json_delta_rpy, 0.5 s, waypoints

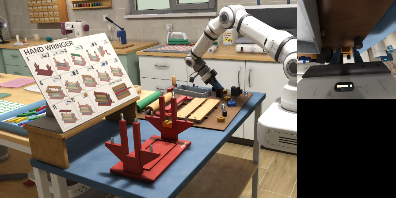R 513 -317 25, -65 -16 -74, 24 -97 0, 38. Base. Camera -148 1259 528, 56 -77 -30, -82 -57 -6

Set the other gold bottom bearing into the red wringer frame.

{"arm": {"position": {"x": 0.2, "y": -0.3, "z": 0.3}, "rotation": {"roll": 0.0, "pitch": -0.1, "yaw": 0.0}, "grip": 0.00}}
